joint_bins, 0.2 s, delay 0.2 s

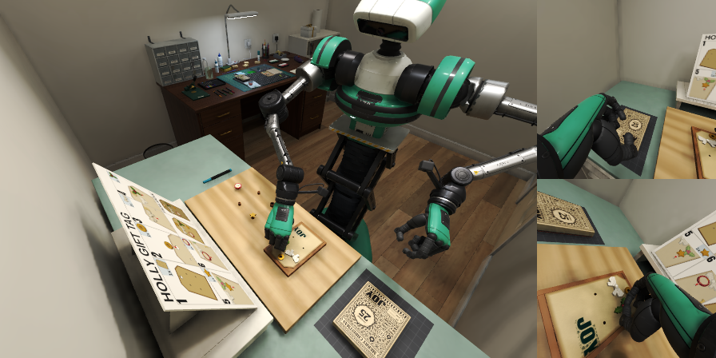R joints 69 15 -82 69 44 -49 38, 606 36 896, 6 2 -100, 90 44 6, 0, tips 17 40 106, 19 51 107, 7 43 74, -10 40 66, -21 39 59. L joints 24 92 -43 129 11 -39 128, 490 303 1021, 50 -42 -76, -79 -57 -21, 14, tips 17 -26 106, 17 -68 108, 7 -43 74, -10 -40 66, -21 -39 60. Torso joints 323. Base. Camera 953 273 1543, -56 -48 -67, -65 76 0

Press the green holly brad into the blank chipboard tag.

126 126 128 124 127 130 128 1 129 130 128 129 126 128 128 128 126 128 128 126 128 128 128 128 127 128 127 129 128 127 38 128 128 128 128 128 128 128 128 128 128 128 128 128 128 128 128 128 128 128
